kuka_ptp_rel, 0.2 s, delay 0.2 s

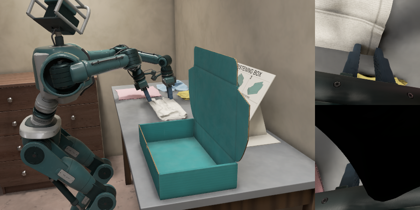R joints 97 -19 -108 68 -97 73 -91, 458 174 24, 34 0 -94, 1 -100 0, 25. L joints 91 29 -98 73 88 -78 -135, 584 176 25, 11 1 -99, -1 100 1, 24. Torso joints 274. Base. Camera 187 -1486 497, 18 94 -29, 98 -20 -4

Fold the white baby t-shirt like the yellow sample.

R: PTP_REL {A1 -0.30, A2 -0.18, A3 -0.20, A4 -0.44, A5 -0.10, A6 -0.19, A7 -0.17}
L: PTP_REL {A1 -0.34, A2 -0.09, A3 -0.04, A4 -0.21, A5 -0.19, A6 0.29, A7 -0.06}
